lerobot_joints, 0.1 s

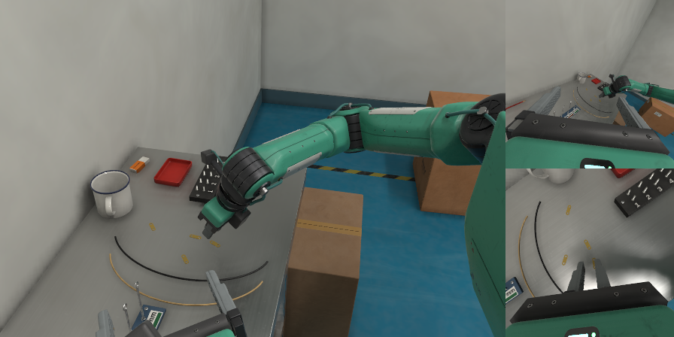R joints 43 53 -49 119 -140 100 83, 563 -335 54, 37 -26 -89, -58 -81 -1, 20. L joints 43 34 -22 120 -96 58 -6, 567 80 329, 36 -91 -19, -91 -39 12, 110. Torso joints 584. Camera 457 423 759, 2 -81 -59, -100 -3 0
{"right_j1.pos": 43.0, "right_j2.pos": 53.2, "right_j3.pos": -48.8, "right_j4.pos": 118.9, "right_j5.pos": -140.0, "right_j6.pos": 100.3, "right_j7.pos": 83.3, "right_grip.pos": 18, "left_j1.pos": 42.7, "left_j2.pos": 34.0, "left_j3.pos": -22.1, "left_j4.pos": 120.3, "left_j5.pos": -95.6, "left_j6.pos": 58.4, "left_j7.pos": -6.2, "left_grip.pos": 100, "t1.pos": 584.3}

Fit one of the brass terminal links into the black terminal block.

{"right_j1.pos": 40.9, "right_j2.pos": 54.0, "right_j3.pos": -49.4, "right_j4.pos": 117.7, "right_j5.pos": -141.5, "right_j6.pos": 97.3, "right_j7.pos": 83.1, "right_grip.pos": 18, "left_j1.pos": 42.7, "left_j2.pos": 34.0, "left_j3.pos": -22.1, "left_j4.pos": 120.3, "left_j5.pos": -95.5, "left_j6.pos": 58.4, "left_j7.pos": -6.2, "left_grip.pos": 100, "t1.pos": 584.3}
